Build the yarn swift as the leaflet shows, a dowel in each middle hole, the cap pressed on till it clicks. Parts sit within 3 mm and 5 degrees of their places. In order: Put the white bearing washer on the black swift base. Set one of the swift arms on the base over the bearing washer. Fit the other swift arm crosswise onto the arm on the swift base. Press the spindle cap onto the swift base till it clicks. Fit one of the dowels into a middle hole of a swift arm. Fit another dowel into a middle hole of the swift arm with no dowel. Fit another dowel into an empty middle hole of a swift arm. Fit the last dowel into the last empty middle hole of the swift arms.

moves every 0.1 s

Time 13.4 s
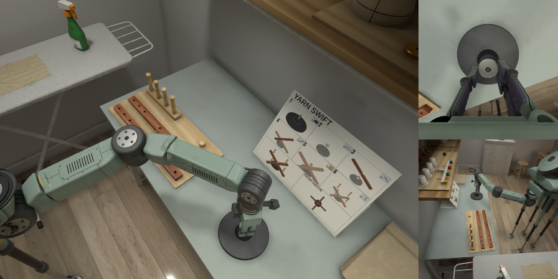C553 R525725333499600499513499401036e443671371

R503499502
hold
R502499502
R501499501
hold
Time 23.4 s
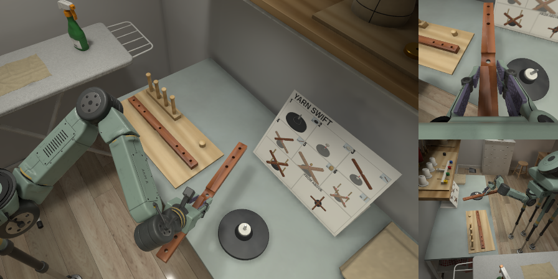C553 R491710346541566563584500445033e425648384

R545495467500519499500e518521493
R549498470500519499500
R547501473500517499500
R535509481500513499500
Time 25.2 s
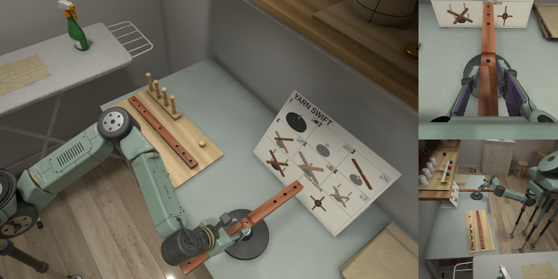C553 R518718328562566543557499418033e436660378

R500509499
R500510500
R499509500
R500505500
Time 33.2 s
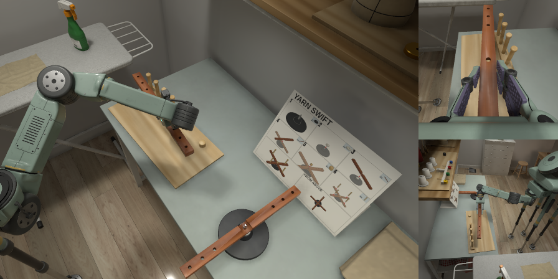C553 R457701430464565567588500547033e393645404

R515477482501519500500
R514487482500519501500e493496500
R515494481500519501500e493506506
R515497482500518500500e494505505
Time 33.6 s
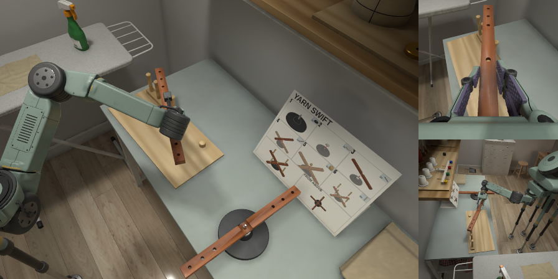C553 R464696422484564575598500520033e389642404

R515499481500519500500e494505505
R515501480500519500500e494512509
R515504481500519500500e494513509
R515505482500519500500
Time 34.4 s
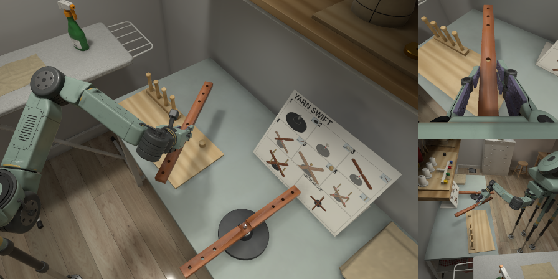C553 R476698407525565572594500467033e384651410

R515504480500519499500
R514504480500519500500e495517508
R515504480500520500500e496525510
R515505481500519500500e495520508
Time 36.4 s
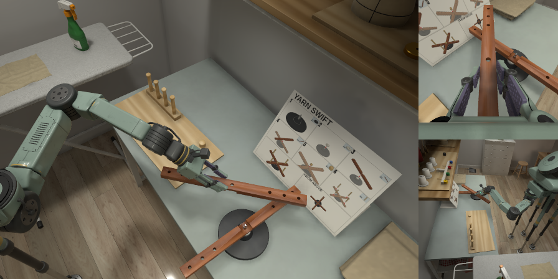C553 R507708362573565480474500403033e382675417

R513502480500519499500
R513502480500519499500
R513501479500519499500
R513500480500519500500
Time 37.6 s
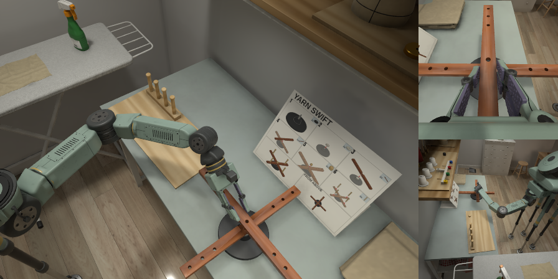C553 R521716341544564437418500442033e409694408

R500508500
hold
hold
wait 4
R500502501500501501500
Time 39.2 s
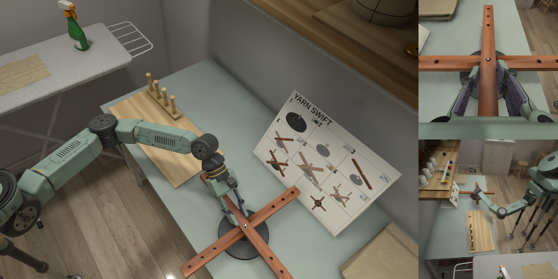C553 R521725341543565437417500444033e409699407

hold
R500504500
R500507500
R500506500
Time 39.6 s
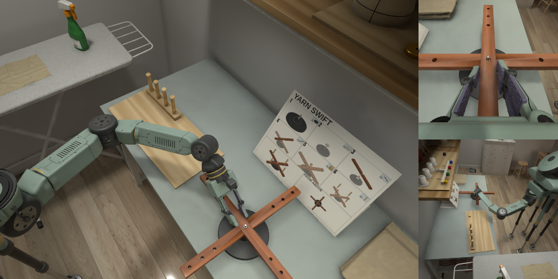C553 R521726341543565437417500444033e409700407

hold
hold
R500500500500500500517
hold
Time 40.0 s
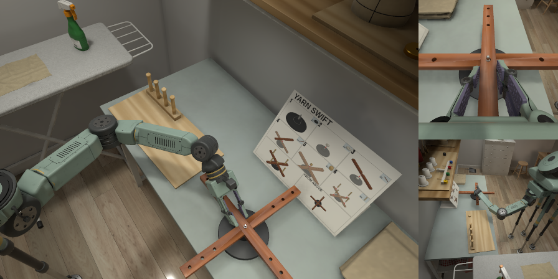C553 R521727341543564437417500444034e409700407

hold
hold
hold
hold
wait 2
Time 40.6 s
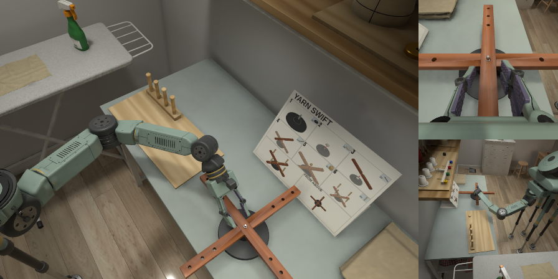C553 R521727341543564437417499444051e409700407

R496488506
R492476512500499500500
R488473521500493500500
R486480526500487501500
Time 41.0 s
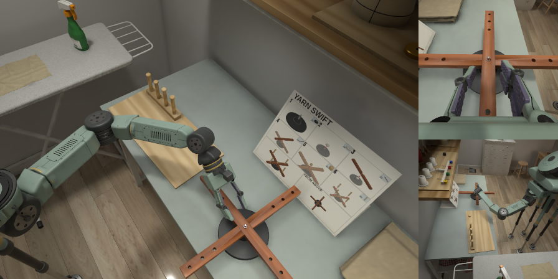C553 R518719346546564439420500440051e405696410

R486487530500484500500
R487493530500483500500
R488497529499482500500
R488498529500481500500
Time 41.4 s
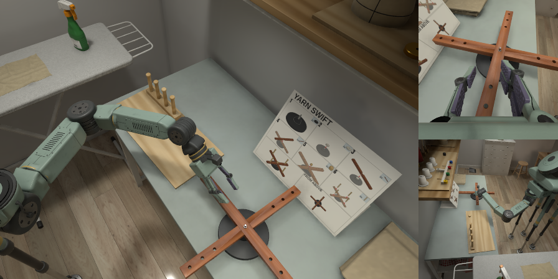C553 R512715359559564452437499422051e391691416

R487498530500481499500
R487498530500481499500
R487499529500482500500
R487500529500482500500
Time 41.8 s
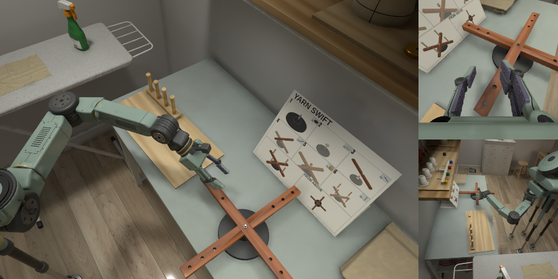C553 R507714371571564470461500408051e378684419

R487500530500481500500e478490502
R488500529500481500500e479493502
R488500529500481500500e482493501
R487501529500482500500e485495500
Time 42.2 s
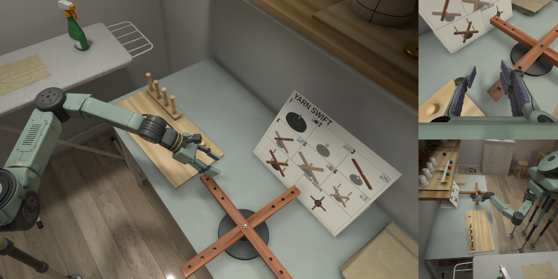C553 R501714384577563491489500401051e369680420

R487501529500482500500e487498500
R487501530500481500500e489500500
R486501530500481500500e489499500
R486501529500481500500
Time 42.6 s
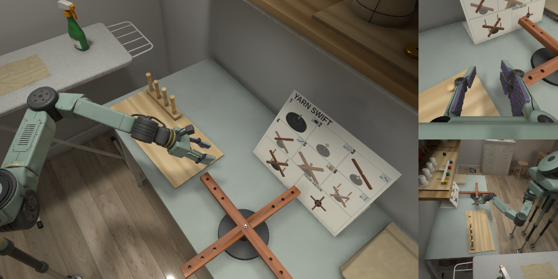C553 R495715397577563512516500401051e363680420

R487502529500481500500
R487503530500481500500
R486504530500481500500
R487506529501482500500
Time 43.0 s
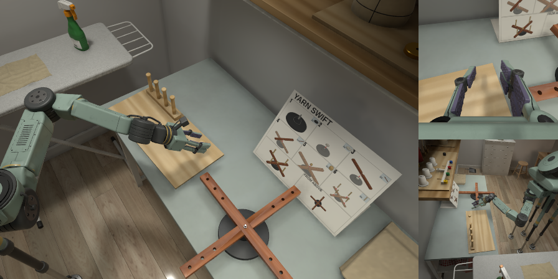C553 R489716410571563533542499409051e361681420

R491515527501484500500
R497523524500487500500
R502527517500492500500
R505525510e507511501
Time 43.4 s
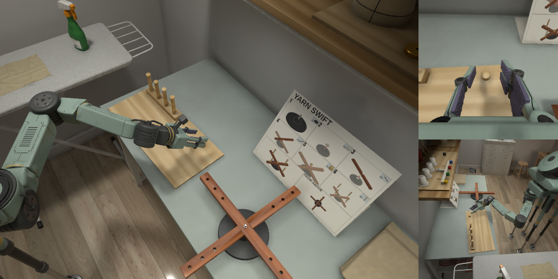C553 R487725420563563546559500419051e363686420

R504514504
hold
hold
R500500499
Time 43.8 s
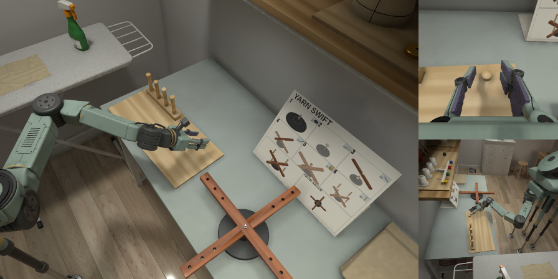C553 R488728421563563546559500419051e363687420

R500502500
R501509503
R501517506501499500500
R503520506
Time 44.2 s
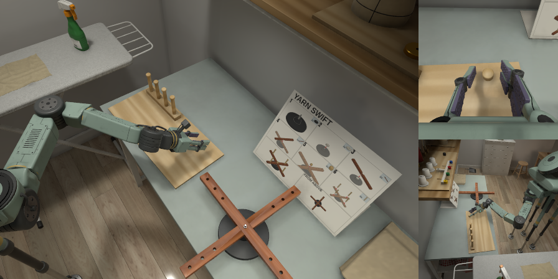C553 R489733422563562547560501420051e364690420

R504517504
R503510502
R501504501
hold
R500500500500500500460
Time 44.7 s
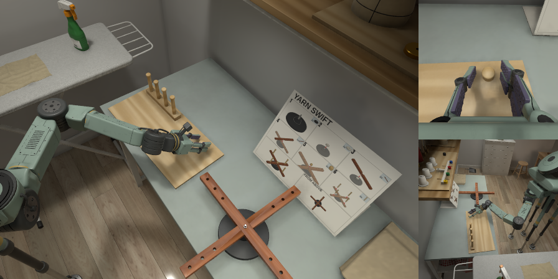C553 R490737423563562547560501420051e365693420

R500499500500500500460
R500499500500500500460
R500500500500500500460
R500500500500500500462
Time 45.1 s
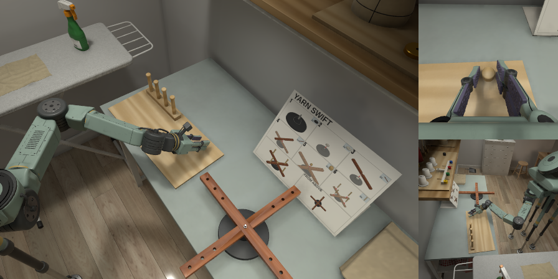C553 R490737423563562547560501420029e365693420

hold
hold
hold
hold
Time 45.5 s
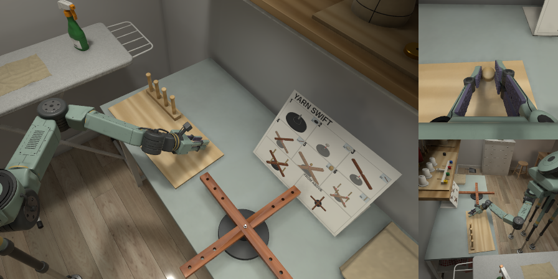C553 R490737423563562547560501420027e365693420

hold
R501486497
R503473491500501500500
R509470476500504500500e512479501
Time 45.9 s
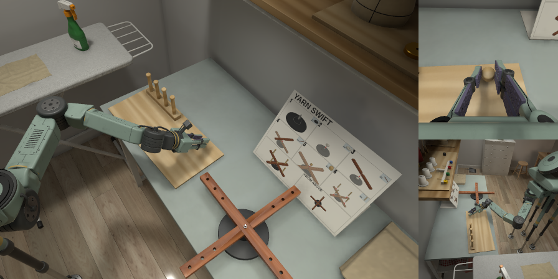C553 R490731422563562547559501420026e365690420

R515474461500506500500
R518479453500506500500
R519484451499506500500
R520485451500507500500
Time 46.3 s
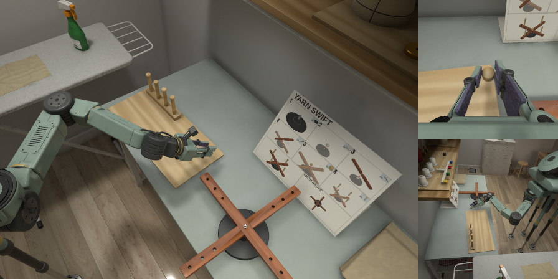C553 R496722406566562542553500415026e376684419

R520486450500507500500e533490494
R519487450500507500500e534490492
R519488449500507500500e535489490
R520489449500507500500
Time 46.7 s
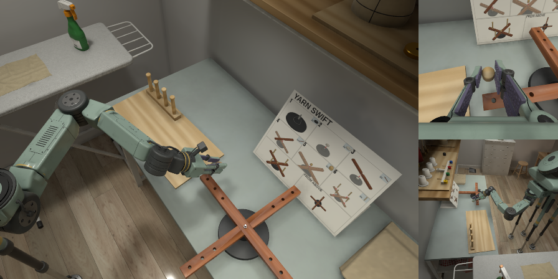C553 R506716381571562534543501410026e391680416

R520489450499507500500
R520489450499507500500
R519489448500507500500
R519491449500507499500
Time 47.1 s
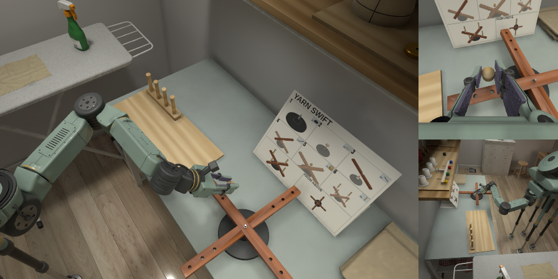C553 R514711360573563526534500406026e407677409

R519492449500507499500
R520495450500507500500
R519499451500507500500e532495475
R513509465500505500500
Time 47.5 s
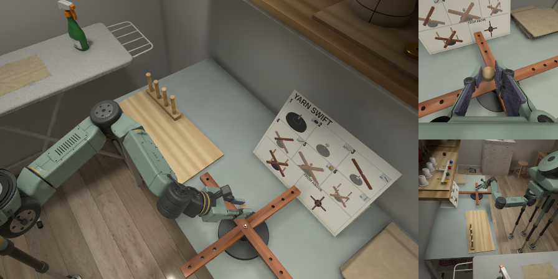C553 R523709338575563519524500403026e422675399

R507516480
R503520493
R501516498500501500500
R500509500
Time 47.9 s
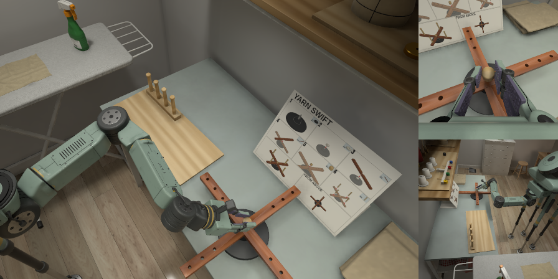C553 R525716333576563517522500402026e425679396

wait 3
R500500500
hold
hold
R499502500
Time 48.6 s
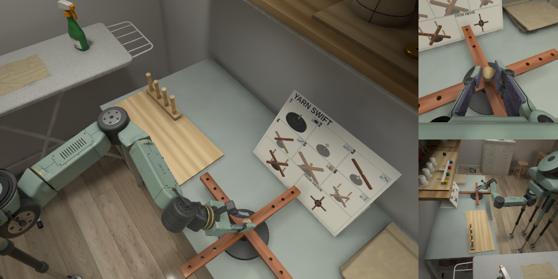C553 R525717333576563517522500402026e425679396

R499504500
R499505501
R499506500
R500505500
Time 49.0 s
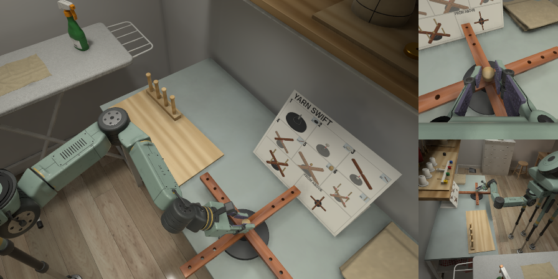C553 R524719333576563517522500402026e425680396

hold
R500500500
hold
R500500500
R500504500
R500508500
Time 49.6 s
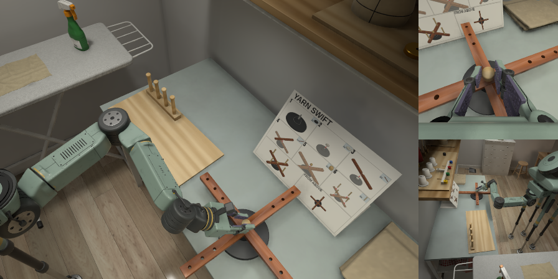C553 R524720333576563517522500402026e425681396

R500509500
R500509500
R500512500
R500514500
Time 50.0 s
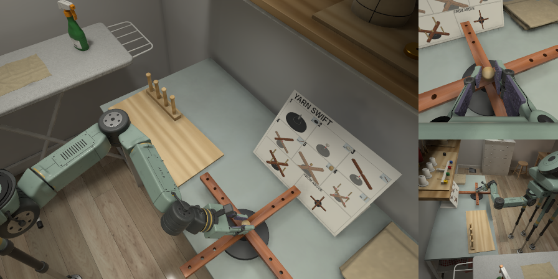C553 R524721333577561518522501402026e425682396

R500515500
hold
hold
R501510500
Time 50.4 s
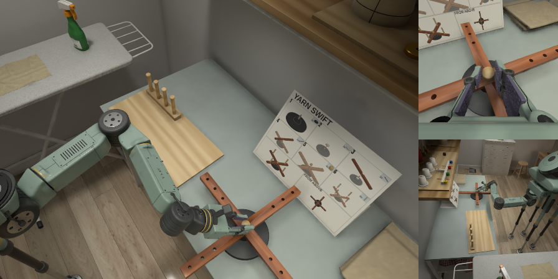C553 R524721333578560518522501402026e425683396

R501506500
R501502500
R500499500
R500498500
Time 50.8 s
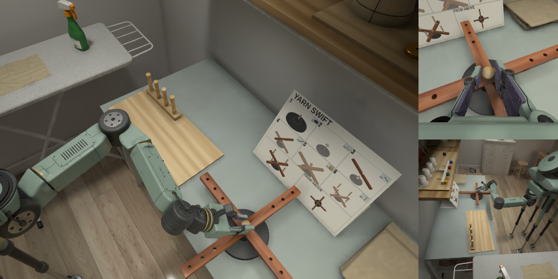C553 R524721333576562517522501402026e425682396

hold
hold
R500498500500500499520
hold
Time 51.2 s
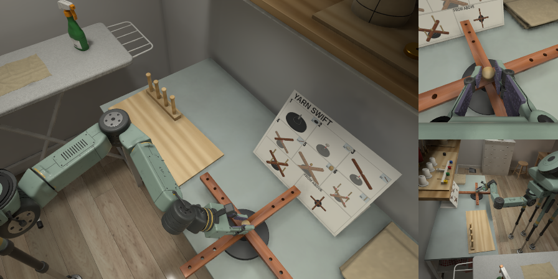C553 R524721333576563517522501402026e425682396

hold
hold
hold
hold
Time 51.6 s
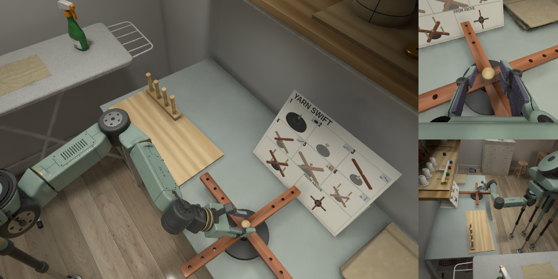C553 R524721333576562517522500402046e425682396

hold
hold
R494488498
R486476499500499500494
R479474513500497500500e484482512
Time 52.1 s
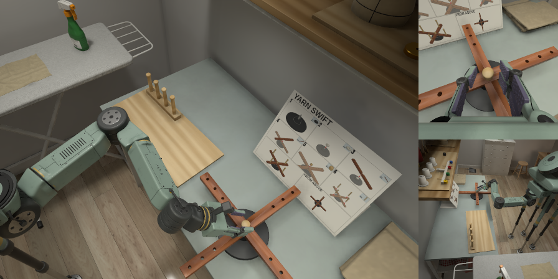C553 R521716333576562517522500402045e424679397

R474480529500495500500
R472487540500493500500
R472492545500491500500
R472496548500491500500
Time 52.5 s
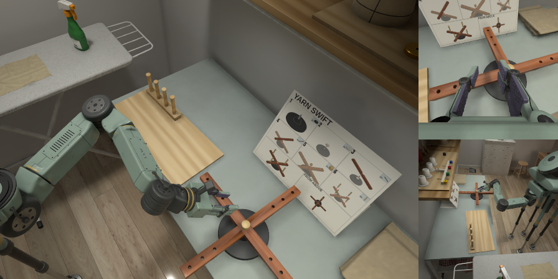C553 R510709348575562525531500405040e411675406

R473498547500491500500
R472500548501491500500
R472500547501491500500
R473500546500491499500e458500514
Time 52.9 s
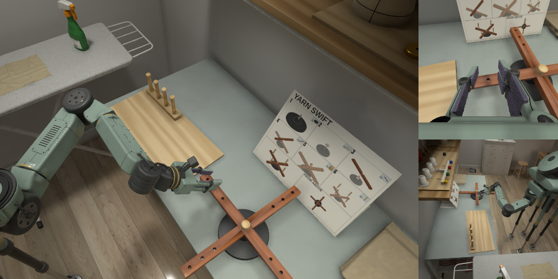C553 R499709366572561533541500409040e394676414

R473500547500491499500
R472501547501491500500
R472501547501492500500
R472501547500492500500
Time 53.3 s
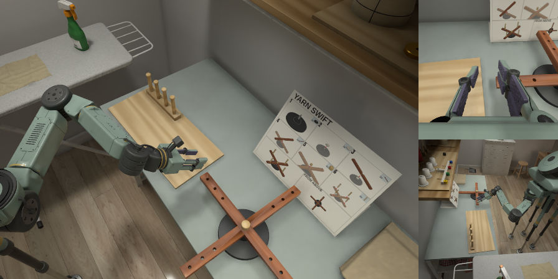C553 R487709385568560542553500415040e374677419

R472501546500491500500
R471502547500491500500e458501500
R473502546500491500500
R473502547501491500500
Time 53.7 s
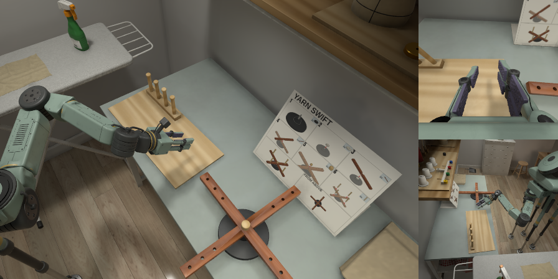C553 R474709408561560551564500423040e356679419

R472503546501491500500
R472503546500491499500
R471503547500491499500
R471505548501492500500e468505492
